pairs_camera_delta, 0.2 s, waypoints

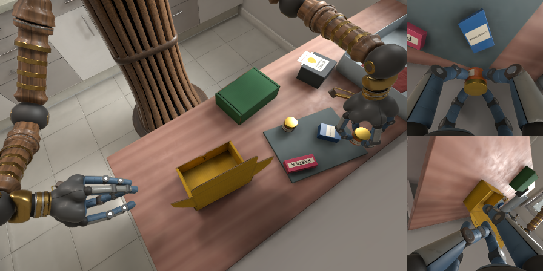R -239 178 629, 75 7 65, 58 -55 -60, 0, tips 0 27 160, 32 5 190, -1 36 190, -32 4 189. L 537 -4 721, 31 63 71, 4 -75 66, 47, tips 0 34 178, 33 0 177, 0 -33 178, -34 0 178. Base. Camera 1575, -8 -46 -89

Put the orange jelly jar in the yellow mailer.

R: position x=+0 y=+0 z=+0 thumb thumb_x=+0 thumb_y=+0 thumb_z=-1 index index_x=+0 index_y=+0 index_z=+0 middle middle_x=+0 middle_y=-3 middle_z=-1 ring ring_x=-1 ring_y=+0 ring_z=+0 | L: position x=-29 y=-3 z=-2 rotation rx=-0.2 ry=-0.8 rz=-0.8 grip=-15 thumb thumb_x=+0 thumb_y=-4 thumb_z=-2 index index_x=-3 index_y=+0 index_z=-1 middle middle_x=-1 middle_y=+5 middle_z=-2 ring ring_x=+7 ring_y=+0 ring_z=-3 | base forward=+0 left=+0 turn_left=+0.0
